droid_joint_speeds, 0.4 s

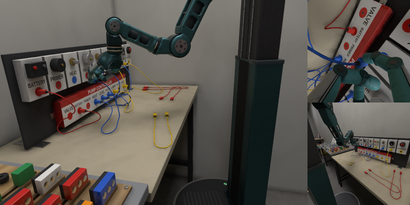R joints -15 21 96 -3 -112 32, 577 65 195, 67 -23 -70, 67 -22 71, 23, tips 0 27 114, 14 8 151, -14 8 151. Torso joints 794. Base. Camera 312 963 372, 3 -95 -30, -100 -1 -5

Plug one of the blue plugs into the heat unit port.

[0.10, 0.23, -0.33, 0.02, 0.10, -0.17, 0.95, 0.000, 0.000, 0.000, 0.000, 0.000, 0.000, 0.000, 0.000, 0.000, 0.000, 0.000, 0.000, 0.000]
